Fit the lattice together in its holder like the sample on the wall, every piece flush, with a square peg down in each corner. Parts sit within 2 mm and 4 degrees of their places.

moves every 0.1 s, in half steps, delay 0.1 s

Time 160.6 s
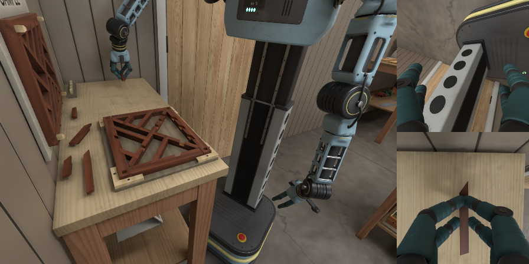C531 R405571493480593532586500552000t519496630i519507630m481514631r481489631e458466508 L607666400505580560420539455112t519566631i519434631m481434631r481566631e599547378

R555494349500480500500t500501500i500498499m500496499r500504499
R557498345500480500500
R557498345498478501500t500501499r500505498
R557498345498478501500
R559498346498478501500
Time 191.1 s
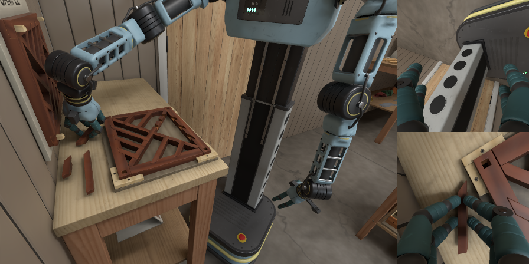C531 R418583380479591537598521505001t519490631i519508631m481514631r481485632e456512428 L607666400505580560420539455112t519566631i519434631m481434631r481566631e599547378

Rt500501500i500498499m500498500r500504499
R501492502t500503498i500493496m500493498r500510497
R501482502t500502498i500495497m500495498r500507497
R504472505m500495498
R506464505t500502499
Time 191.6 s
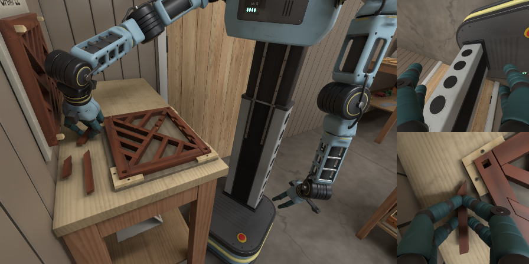C531 R418582380479591537598521505000t519493631i519505631m481514631r481487631e456512428 L607666400505580560420539455112t519566631i519434631m481434631r481566631e599547378

R508464507
R509468505
R506478505t500505497i500490495m500490496r500511496
Rt500509496i500485492m500484493r500517493
hold
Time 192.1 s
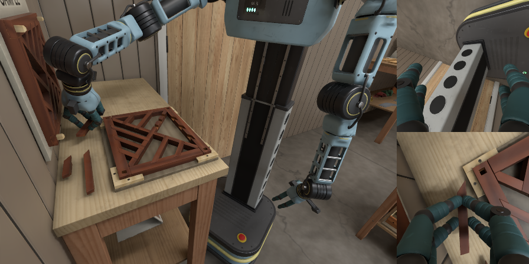C531 R419575380479591537598521505000t519493630i519505631m481514631r481487631e453511432 L607666400505580560420539455112t519566631i519434631m481434631r481566631e599547378

Ri500485492m500484493
Rt500508496
hold
R505492504500492500500
R511482504503478500500
R522474509506456498500
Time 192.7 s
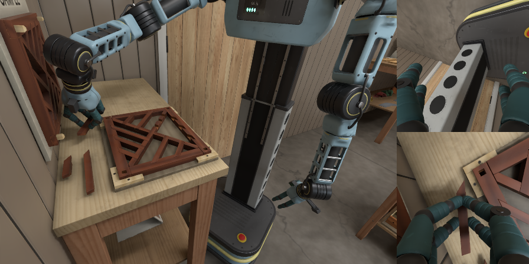C531 R419574381478590537598521507000t519494630i519505630m481514631r481489631e453511432 L607666400505580560420539455112t519566631i519434631m481434631r481566631e599547378

R534474512510428497500e473488546
R545480513512408496500e468484557
R552488515515394496500 Le500500500
R555494516515390496500
R558496516516388495500t500502499i500494497m500493497r500507497
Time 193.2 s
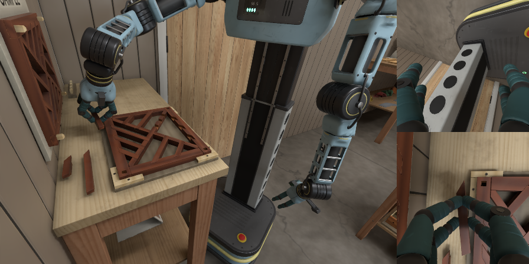C531 R426570382461589526578517560000t519494630i519505630m481514631r481489631e448509442 L607666400505580560420539455112t519566631i519434631m481434631r481566631e599547378

R558498516514388495500t500499500i500497499m500496499r500504499
R558498513514386495500
R558500513512386493500
R558498513511386494500i500497498
R558498513511386494500
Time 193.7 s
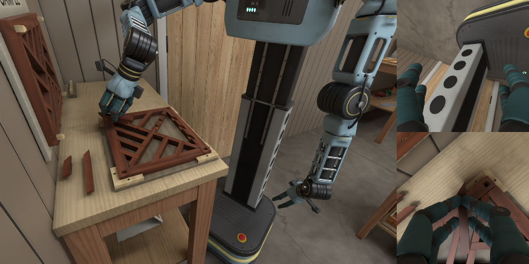C531 R437570384454589498510507599000t519491630i519505631m481515631r481488631e443505456 L607666400505580560420539455112t519566631i519434631m481434631r481566631e599547378

R560498512509386495500
R560498512509386495500
R561500514509386495500
R561498514506386495500t500502499i500497499
R563498512506386495500
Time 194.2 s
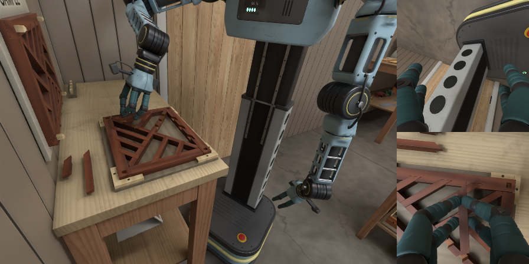C531 R451570386472591470429501570000t519492630i519505630m481515631r481488631e441498471 L607666400505580560420539455112t519566631i519434631m481434631r481566631e599547378

R563498512505386494500
R563498512505386494500t500502500
R561498514504386495500
R561498514504386495500
R562498515504386495500
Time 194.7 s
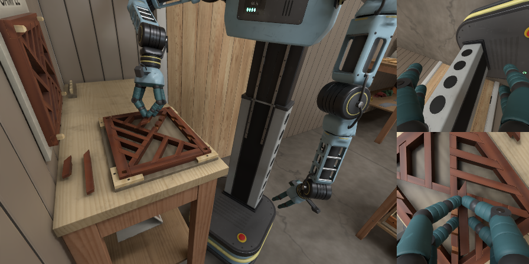C531 R464570389500593463400502505000t519492630i519505630m481515631r481488631e442494477 L607666400505580560420539455112t519566631i519434631m481434631r481566631e599547378

R562496515502386493500
R562500515502386493500
R561506514501388494500
R555514513501400494500
R543524513501420494500
